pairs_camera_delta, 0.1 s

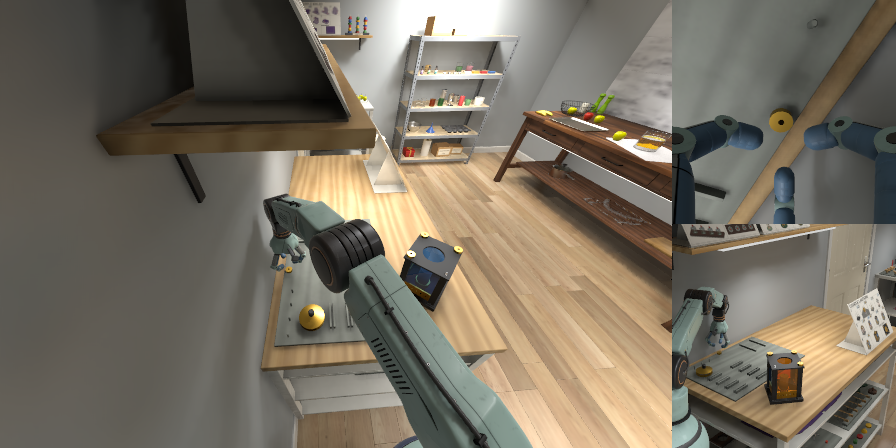R -181 142 826, -5 75 66, -100 -1 -7, 38, tips 0 -27 132, 23 13 132, -23 14 133. Base. Head -5 41. Camera 712, 0 -75 -66

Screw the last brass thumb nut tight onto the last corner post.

position x=+0 y=+0 z=+1 rotation rx=+0.1 ry=-0.4 rz=+0.0 thumb thumb_x=+0 thumb_y=+0 thumb_z=+0 index index_x=+0 index_y=+0 index_z=+0 middle middle_x=+0 middle_y=+1 middle_z=+0 | base forward=+0 left=+0 turn_left=+0.0
